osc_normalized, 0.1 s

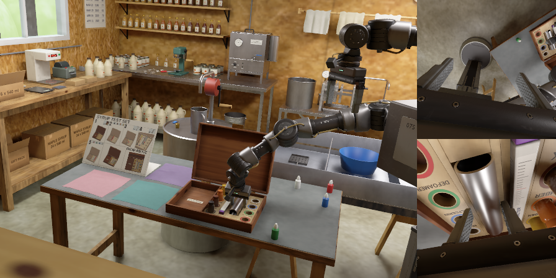R 506 -571 50, -28 -31 -91, 74 -68 0, 50. L 452 -70 653, 0 0 -100, 0 -100 0, 110. Base. Camera 1311 874 924, -38 -87 -32, -92 38 6

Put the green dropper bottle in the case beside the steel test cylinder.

[0.005, 0.008, 0.043, 0.000, 0.000, 0.000, 0.10, 0.000, 0.000, 0.000, 0.000, 0.000, 0.000, -1.00, 0.000, 0.000, 0.000]
